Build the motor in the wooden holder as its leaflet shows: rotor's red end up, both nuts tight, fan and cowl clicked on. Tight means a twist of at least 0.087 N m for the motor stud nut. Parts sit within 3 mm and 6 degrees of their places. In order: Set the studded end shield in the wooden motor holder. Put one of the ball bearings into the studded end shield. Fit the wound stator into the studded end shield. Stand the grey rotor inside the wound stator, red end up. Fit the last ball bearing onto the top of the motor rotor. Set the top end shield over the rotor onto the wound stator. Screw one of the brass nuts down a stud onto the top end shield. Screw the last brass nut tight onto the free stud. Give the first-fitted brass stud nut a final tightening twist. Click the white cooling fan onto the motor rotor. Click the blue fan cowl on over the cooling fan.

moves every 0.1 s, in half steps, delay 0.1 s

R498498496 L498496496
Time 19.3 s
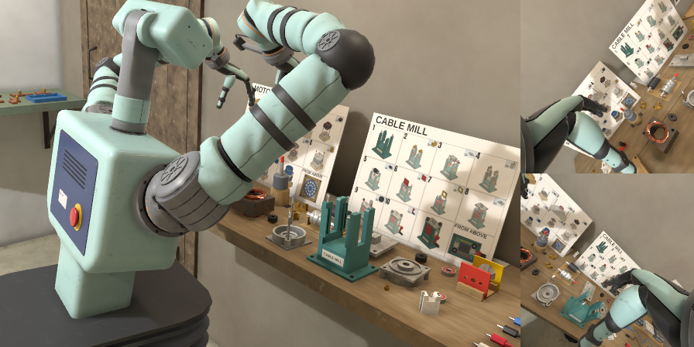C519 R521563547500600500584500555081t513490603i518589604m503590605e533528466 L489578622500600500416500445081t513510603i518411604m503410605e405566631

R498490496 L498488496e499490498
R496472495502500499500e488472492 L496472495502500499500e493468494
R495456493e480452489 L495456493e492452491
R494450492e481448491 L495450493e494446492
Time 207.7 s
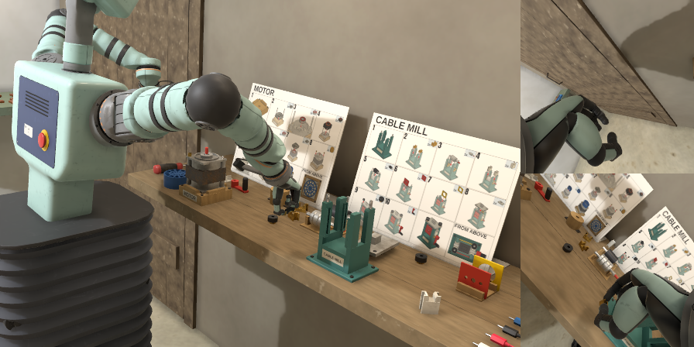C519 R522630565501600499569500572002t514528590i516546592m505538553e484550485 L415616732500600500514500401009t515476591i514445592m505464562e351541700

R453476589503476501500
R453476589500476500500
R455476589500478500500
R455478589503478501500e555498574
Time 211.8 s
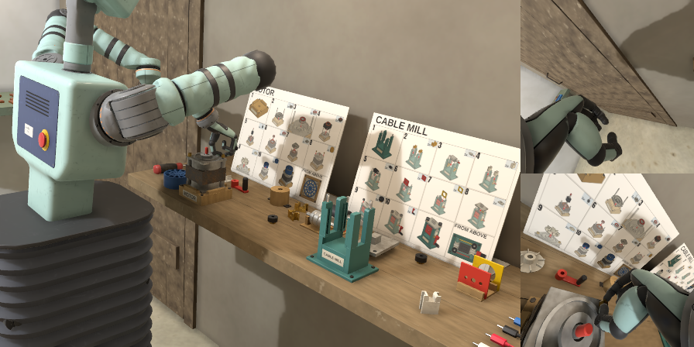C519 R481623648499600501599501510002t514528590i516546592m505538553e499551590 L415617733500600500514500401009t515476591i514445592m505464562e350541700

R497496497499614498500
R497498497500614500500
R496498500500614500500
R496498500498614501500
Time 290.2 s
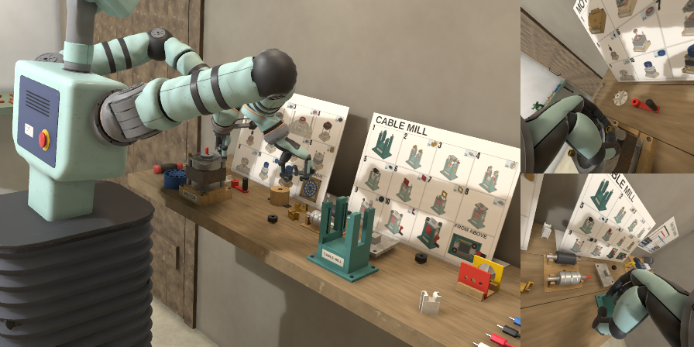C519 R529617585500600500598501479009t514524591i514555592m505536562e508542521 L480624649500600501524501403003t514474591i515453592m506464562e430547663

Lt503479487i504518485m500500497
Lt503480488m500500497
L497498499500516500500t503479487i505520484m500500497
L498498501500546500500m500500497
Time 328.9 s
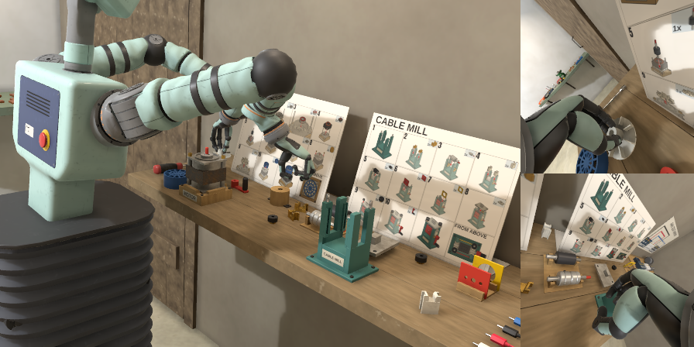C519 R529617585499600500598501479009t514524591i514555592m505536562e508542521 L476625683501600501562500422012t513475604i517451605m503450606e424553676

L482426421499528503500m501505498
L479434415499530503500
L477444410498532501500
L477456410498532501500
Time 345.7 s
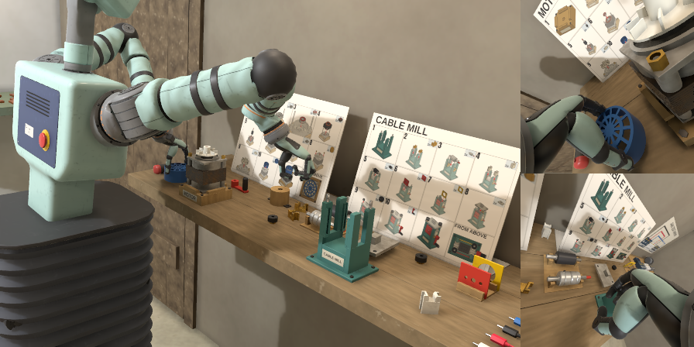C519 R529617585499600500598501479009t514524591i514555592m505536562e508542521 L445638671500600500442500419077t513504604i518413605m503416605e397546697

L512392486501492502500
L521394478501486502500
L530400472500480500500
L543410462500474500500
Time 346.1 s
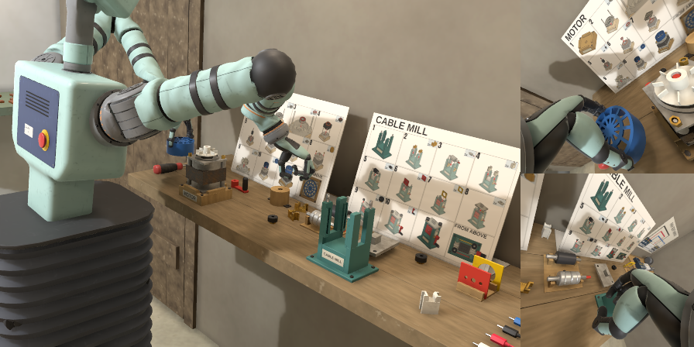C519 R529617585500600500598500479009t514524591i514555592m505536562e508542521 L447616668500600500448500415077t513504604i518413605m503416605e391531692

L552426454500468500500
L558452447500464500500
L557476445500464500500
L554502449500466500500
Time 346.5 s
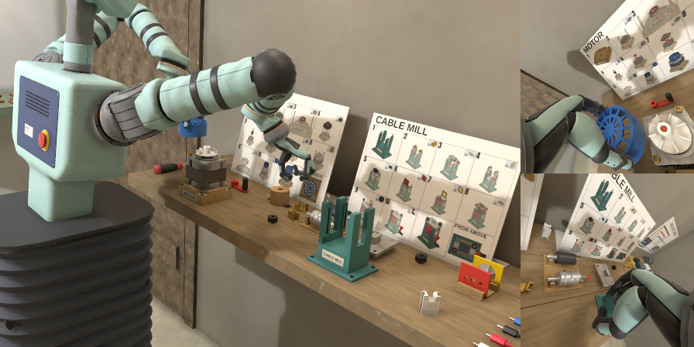C519 R529617585500600500598500479009t514524591i514555592m505536562e508542521 L459601658500600500469500405077t513504604i518413605m503416605e401523680

L545522457499470498500
L524538475499482498500
L505546491
L498542501
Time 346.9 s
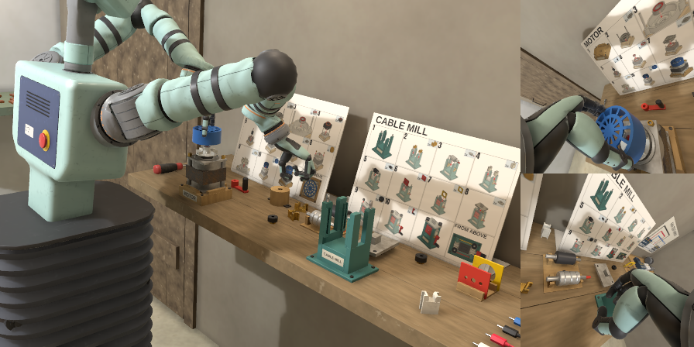C519 R529617584499600500598501479009t514524591i514555592m505536562e508542521 L469605649500600500490500401077t513504604i518413605m503416605e416527669

L496530502t499479501
L496514500
hold
hold
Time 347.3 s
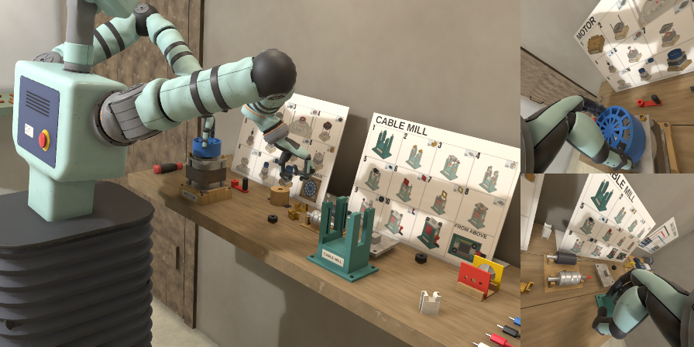C519 R529617585500600500598500479009t514524591i514555592m505536562e508542521 L469612649500600500490500401077t512504604i518413605m503415605e419532669

hold
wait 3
L496498500t502479501m501508500
hold
L496496502
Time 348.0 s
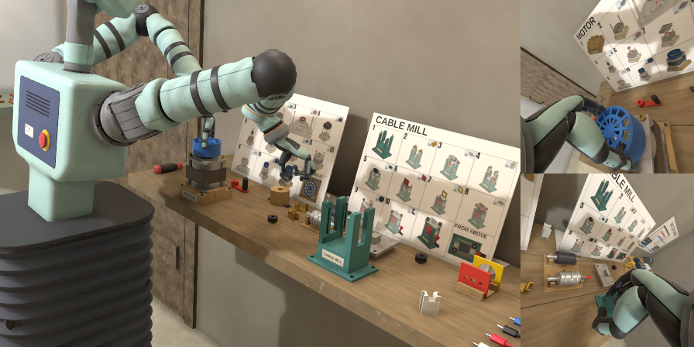C519 R529617585500600500598501479009t514524591i514555592m505536562e508542521 L469612649500600500490500401077t512504604i518413605m503415605e419532669

L496496502
hold
L497498499
L497500497502498499500
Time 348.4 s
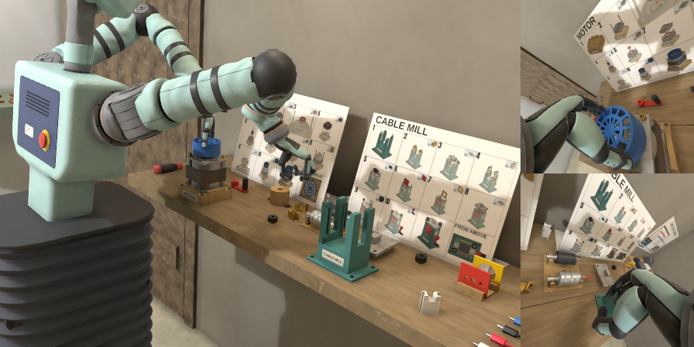C519 R529617585500600500598501479009t514524591i514555592m505536562e508542521 L468612649500600500490500401077t513504604i518413605m503416605e419532670

L497502497
L497502499502500499500
L498504501
L498504501
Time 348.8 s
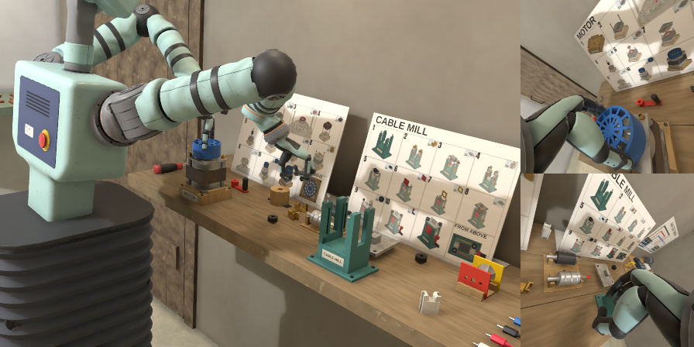C519 R529617584499600500598501479009t514524591i514555592m505536562e508542521 L469613649500600501490501400077t513504604i518413605m503416605e420532669

L496502502
hold
hold
hold
L497498499
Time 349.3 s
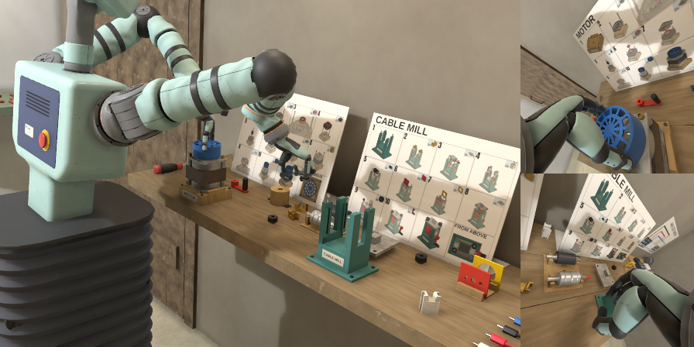C519 R529617585500600500598501479009t514524591i514555592m505536562e508542521 L468614649500600501490501400077t513504604i518413605m503416605e420533669

L497502499t501475501i499517503m501509501
L497506499t501473501i499518503
L496510500
L496514500t501473500
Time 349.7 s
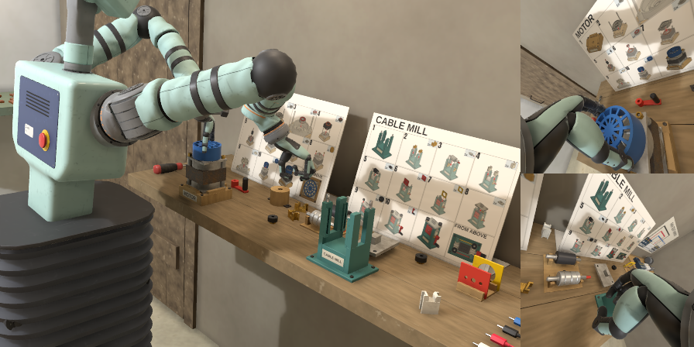C519 R529617584500600500598500479009t514524591i514555592m505536562e508542521 L469615649501600501490501400076t513504604i518414605m503416605e420533669

L496518502
L496520502
L496520502
hold
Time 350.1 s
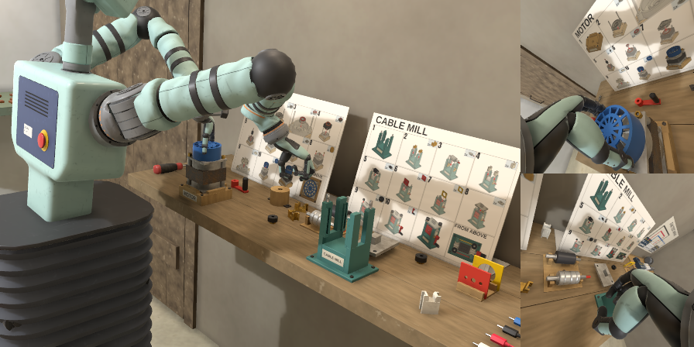C519 R529617584500600500598500479009t514524591i514555592m505536562e508542521 L469616648501600502490502400076t513503604i518413605m503415605e421534669

L496518502
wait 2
L496510502
L496504502
L496498502
L496492502
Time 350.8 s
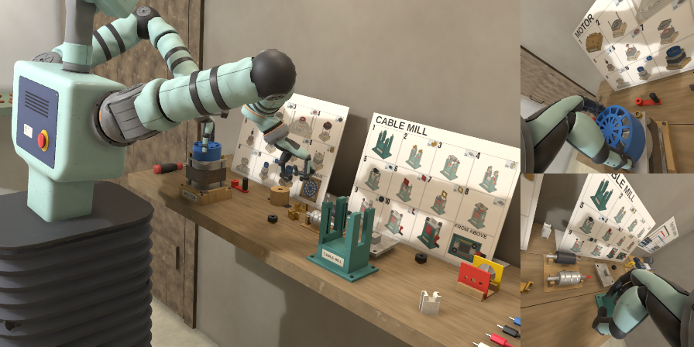C519 R529617584500600500598501479009t514524591i514555592m505536562e508542521 L469616649501600501490501400076t513503604i518414605m503415605e421534669

L496492502
hold
L496492500499500498500
hold
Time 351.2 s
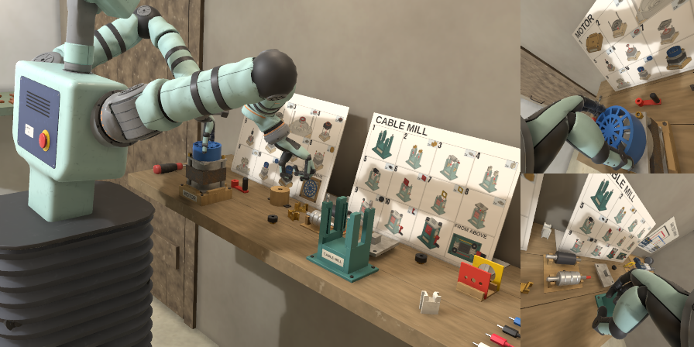C519 R529617585499600500598501479009t514524591i514555592m505536562e508542521 L469615649500600501490501400076t513504604i518414605m503416606e420533668

hold
Lt500480501i499512502m500507500
Lt500493501i500504501m500502500
Lt500501500i500499500m500499500
L496494502t500501500i500499500m500499500
Lt500501500i500499500m500498500
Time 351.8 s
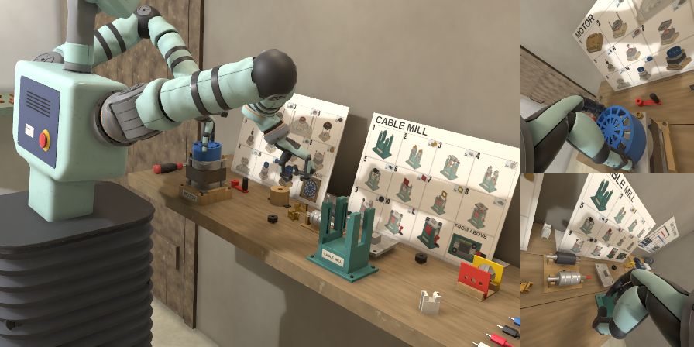C519 R529617585500600500598501479009t514524591i514555592m505536562e508542521 L469615649501600501490501400079t513505604i519413605m503415606e420533669

Lt500501500i500499499m500497500
Lt500503499
hold
Lt500502500i500498499
hold
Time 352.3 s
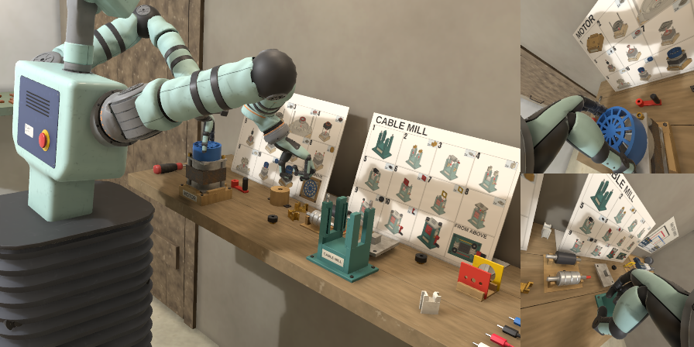C519 R529617585500600500598501479009t514524591i514555592m505536562e508542521 L469615649501600501490501400081t513508603i519413605m503412606e420533669

Li500497499
hold
Li499497499
Lt500501500i500499500
L497496499m500499500
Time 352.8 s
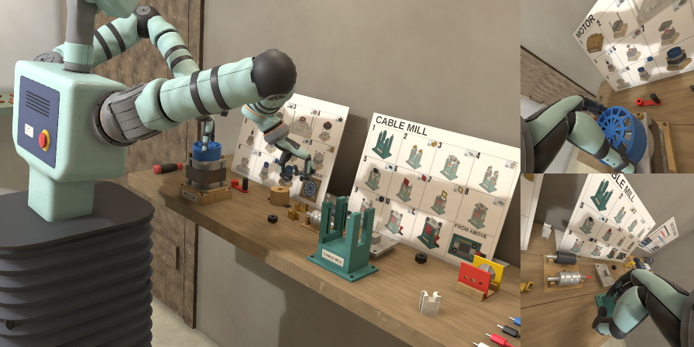C519 R529617584500600500598501479009t514524591i514555592m505536562e508542521 L469615649501600501490501400081t513510604i518410604m503412606e420533669

L497486499
L496472500i499501500
L496448502
L498428501
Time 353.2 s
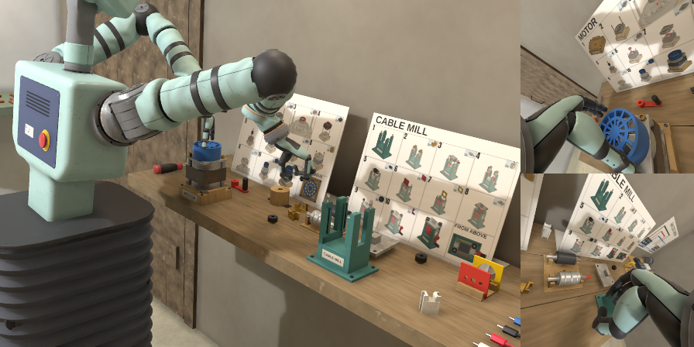C519 R529617585499600500598501479009t514524591i514555592m505536562e508542521 L468611649501600501490501400081t513510603i518411604m503411606e419531669

L497420499
L496422500
L496440502
L498464501
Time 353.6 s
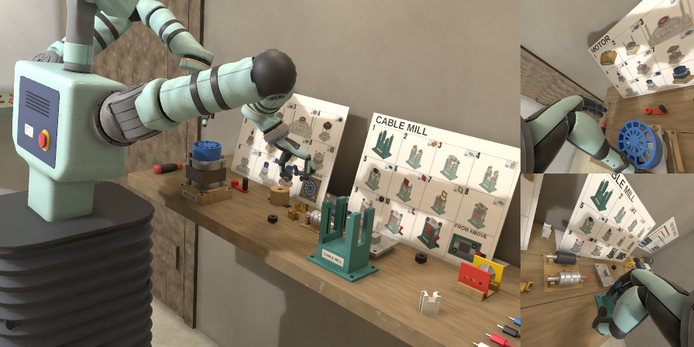C519 R529617584500600500598501479009t514524591i514555592m505536562e508542521 L468594649501600501490501400081t513511603i517411604m503411606e412522667

L498482501
hold
hold
hold
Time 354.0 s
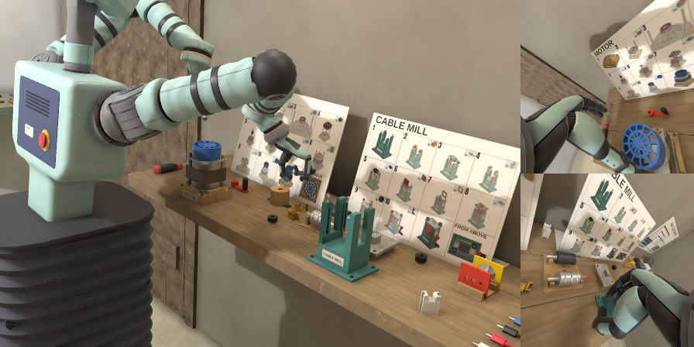C519 R529617585499600500598501479009t514524591i514555592m505536562e508542521 L469591649501600501490501400081t513511603i517411604m503411606e411519666

hold
hold
hold
hold
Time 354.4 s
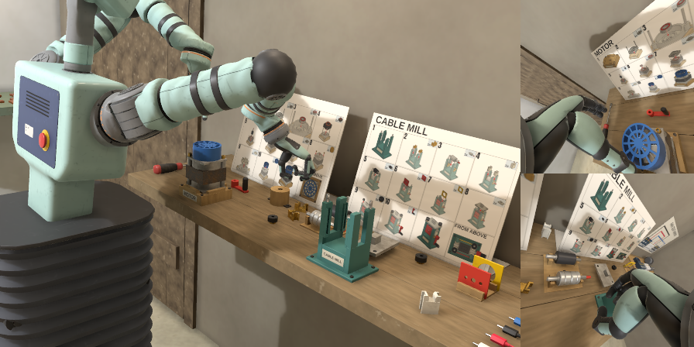C519 R529617584500600500598501479009t514524591i514555592m505536562e508542521 L468591649501600501490501400081t513511603i517411604m503411606e411519666

hold
hold
hold
hold
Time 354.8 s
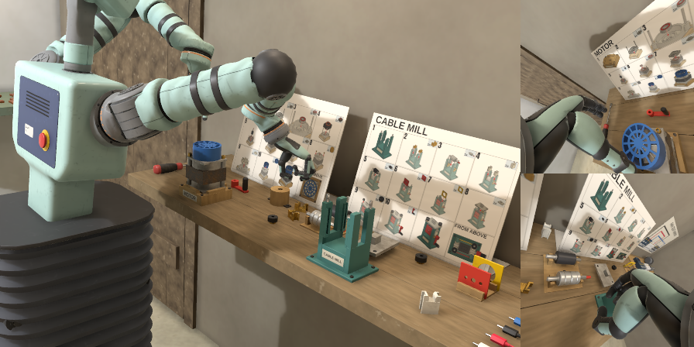C519 R529617584500600500598501479009t514524591i514555592m505536562e508542521 L468591649501600501490501400081t513511603i517411604m503411606e411519666

done
